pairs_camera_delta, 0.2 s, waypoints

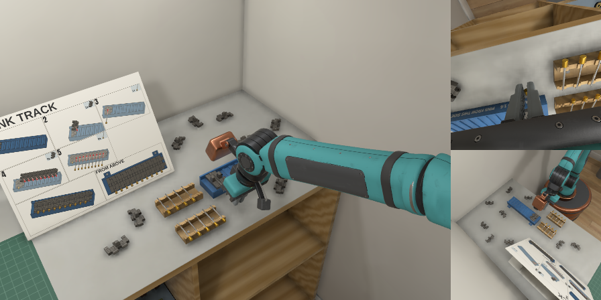R 32 128 1081, -19 55 81, -81 38 -45, 7. Camera 824, 0 -77 -64

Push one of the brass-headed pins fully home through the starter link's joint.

position x=-12 y=-11 z=+13 grip=-7
